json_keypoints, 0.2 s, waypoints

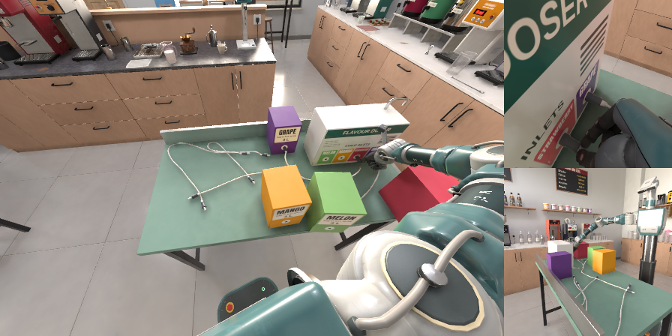R 383 -726 60, 49 16 -86, -17 -95 -27, 0, tips 16 41 124, 16 59 127, 6 44 70, -10 41 62, -21 40 57. Base. Camera 120 -38 686, 56 -24 -80, -40 -92 0
{"arm": {"points": [323.9, -745.1, 163.2, 384.4, -716.3, 63.1, 381.1, -735.2, 57.6], "thumb": [15.5, 41.0, 124.3], "index": [16.2, 58.6, 126.6], "middle": [6.3, 43.8, 70.5], "ring": [-9.9, 40.7, 62.5], "little": [-21.0, 40.0, 56.6]}, "base": [0.0, 0.0, 0.000]}

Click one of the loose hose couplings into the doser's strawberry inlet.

{"arm": {"points": [322.8, -744.3, 162.8, 383.5, -713.8, 63.2, 379.7, -735.7, 56.9], "thumb": [15.1, 30.5, 124.3], "index": [15.7, 63.6, 125.6], "middle": [6.3, 43.8, 73.5], "ring": [-10.0, 40.7, 63.6], "little": [-21.1, 39.5, 58.0]}, "base": [-0.1, 0.0, 0.000]}
